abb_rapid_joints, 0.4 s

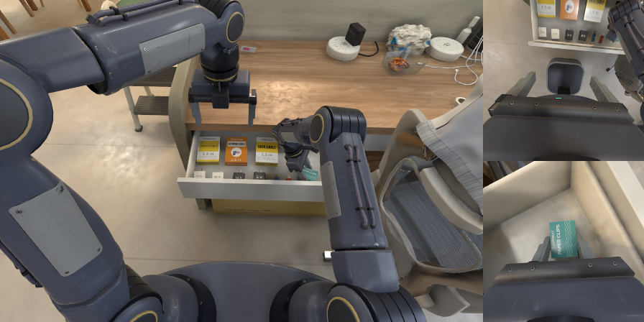R joints -7 80 -10 61 -43 66 -35, 548 -235 24, -20 -49 -85, -93 38 0, 49. L joints -30 26 1 84 -18 81 36, 443 54 415, 0 0 -100, 0 -100 0, 110. Torso joints 442. Camera 45 2 829, 57 2 -82, 3 -100 0
T_ROB_R: MoveAbsJ [-6.6,79.9,-9.7,60.9,-42.6,65.9,-34.9], vmax, fine, tool0;
T_ROB_R: g_MoveTo 49.1;
T_ROB_L: MoveAbsJ [-30.4,26.4,0.9,83.7,-17.7,81.1,35.7], vmax, fine, tool0;
T_ROB_L: g_MoveTo 110.0;
Set_torso [442.2];

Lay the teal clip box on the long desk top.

T_ROB_R: MoveAbsJ [-8.5,73.6,-9.4,65.2,-42.8,67.6,-37.1], vmax, fine, tool0;
T_ROB_R: g_MoveTo 39.1;
